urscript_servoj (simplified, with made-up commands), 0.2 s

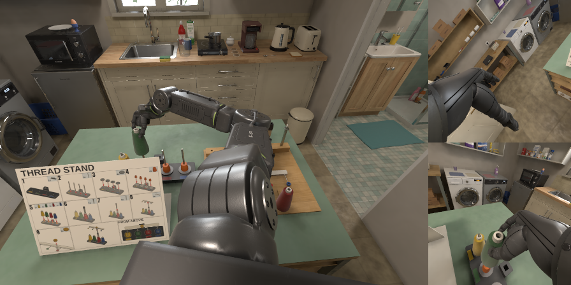R joints -25 67 32 81 84 -47 20, 449 -609 250, 30 38 -88, 80 -60 1, 21, tips 13 15 104, 13 61 105, 5 38 54, -8 36 48, -18 35 43. L joints -19 137 54 114 108 -70 61, 447 158 581, 0 0 -100, -100 0 0, 81, tips 13 10 103, 18 -89 104, 3 -90 105, -11 -90 102, -24 -88 86. Torso joints 931. Base. Head -80 42. Camera 67 -84 727, 13 -73 -67, -98 -17 0
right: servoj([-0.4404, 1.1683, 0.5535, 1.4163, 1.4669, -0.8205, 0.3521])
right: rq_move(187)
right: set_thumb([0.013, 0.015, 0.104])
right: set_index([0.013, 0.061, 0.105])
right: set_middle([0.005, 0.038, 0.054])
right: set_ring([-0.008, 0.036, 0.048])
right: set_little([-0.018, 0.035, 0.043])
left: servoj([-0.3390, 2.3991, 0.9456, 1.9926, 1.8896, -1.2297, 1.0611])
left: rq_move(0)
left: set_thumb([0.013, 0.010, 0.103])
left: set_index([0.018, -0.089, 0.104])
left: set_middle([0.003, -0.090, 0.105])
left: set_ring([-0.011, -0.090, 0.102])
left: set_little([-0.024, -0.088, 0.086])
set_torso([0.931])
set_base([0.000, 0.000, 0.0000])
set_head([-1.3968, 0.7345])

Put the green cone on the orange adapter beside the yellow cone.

right: servoj([-0.3881, 1.1476, 0.4443, 1.3900, 1.4573, -0.7502, 0.3351])
right: rq_move(235)
right: set_thumb([0.013, 0.022, 0.103])
right: set_index([0.013, 0.055, 0.104])
right: set_middle([0.005, 0.037, 0.056])
right: set_ring([-0.008, 0.035, 0.051])
right: set_little([-0.017, 0.034, 0.045])
set_base([0.000, 0.000, -0.0003])
